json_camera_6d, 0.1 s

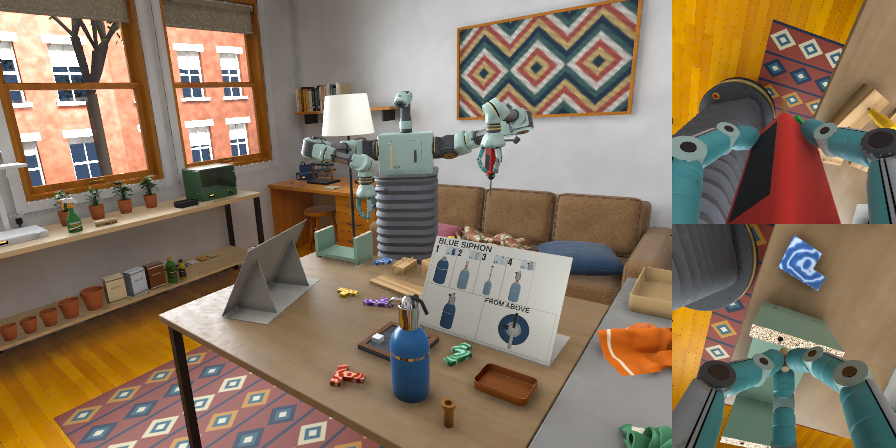R 146 -37 2009, 7 96 25, -75 22 -62, 3, tips 0 -9 147, 9 5 147, -8 4 146. L 647 -227 1802, 7 96 26, 10 25 -96, 38, tips 0 24 144, 18 -21 144, -30 -3 144. Base. Camera 705, -7 -96 -26
{"right": {"position": [0.146, -0.037, 2.009], "rotation": [0.655, 0.149, -0.741, -0.752, 0.216, -0.622], "gripper": 0.003, "thumb": [0.000, -0.009, 0.147], "index": [0.009, 0.005, 0.147], "middle": [-0.008, 0.004, 0.146]}, "left": {"position": [0.647, -0.227, 1.802], "rotation": [0.992, -0.095, 0.079, 0.100, 0.250, -0.963], "gripper": 0.038, "thumb": [0.000, 0.024, 0.144], "index": [0.018, -0.021, 0.144], "middle": [-0.030, -0.003, 0.144]}, "base": [0.000, 0.000, 0.000]}

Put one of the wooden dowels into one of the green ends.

{"right": {"position": [0.094, -0.053, 2.048], "rotation": [0.656, 0.155, -0.739, -0.752, 0.219, -0.621], "gripper": 0.000, "thumb": [0.000, -0.002, 0.144], "index": [0.000, -0.001, 0.142], "middle": [0.000, 0.000, 0.142]}, "left": {"position": [0.646, -0.228, 1.802], "rotation": [0.992, -0.095, 0.079, 0.100, 0.250, -0.963], "gripper": 0.023, "thumb": [0.000, -0.013, 0.119], "index": [-0.023, 0.009, 0.104], "middle": [0.021, 0.014, 0.104]}, "base": [0.000, 0.000, 0.000]}
